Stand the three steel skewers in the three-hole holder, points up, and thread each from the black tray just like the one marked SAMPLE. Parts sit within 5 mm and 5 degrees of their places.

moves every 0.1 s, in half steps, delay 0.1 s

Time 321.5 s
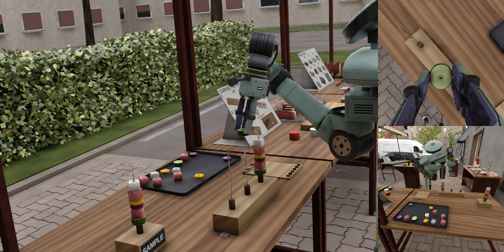C514 R534584578472596491468500595034e571564663

hold
R500512502500500500508
R502522502
R502526502
R500528500
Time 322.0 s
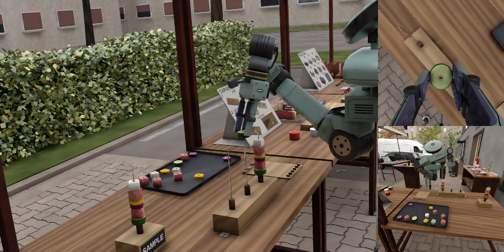C514 R534587578472596491469500595035e571565664

R500542500500500500506
R500558500
R500574500
R500580500e492536517
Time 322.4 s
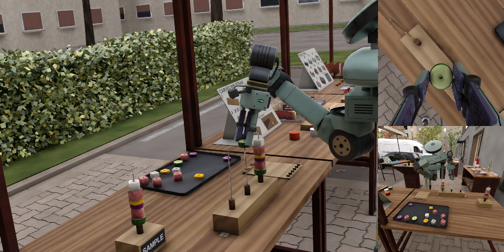C514 R534597578472596491469500595035e570569667

R500584500e490538517
R500580500e492536515
R500576500
R502572500
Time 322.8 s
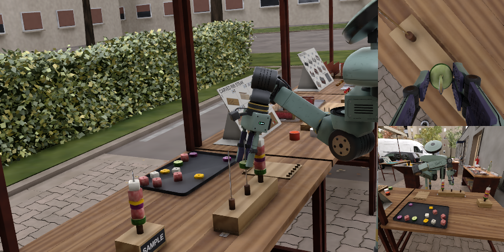C514 R534612578472596491469500595035e569575669

R502554500
R502538500500500500517
R500516500
R500506500
